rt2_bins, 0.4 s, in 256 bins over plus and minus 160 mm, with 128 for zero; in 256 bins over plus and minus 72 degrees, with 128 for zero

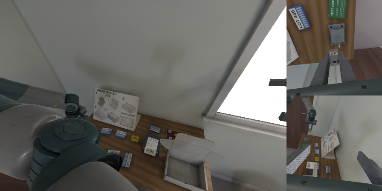R 542 -59 600, -18 93 -33, 95 25 19, 128. L 95 642 195, -13 24 -96, -88 -48 0, 24. Base. Camera 114 62 782, 56 55 -62, 70 -71 0

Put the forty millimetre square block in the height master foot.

0 128 128 128 128 128 128 0 118 129 124 128 128 126 255 128 128 128
